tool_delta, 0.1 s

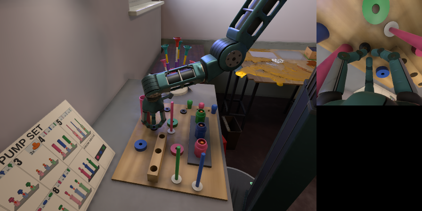R -29 502 584, 0 100 0, 6 0 -100, 13, tips 0 -15 152, 13 7 152, -13 7 152. Base. Camera 549, -1 56 83, 100 2 0

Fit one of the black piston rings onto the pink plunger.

R500501513500500500491t500503499i496498498m503498498 B500500500
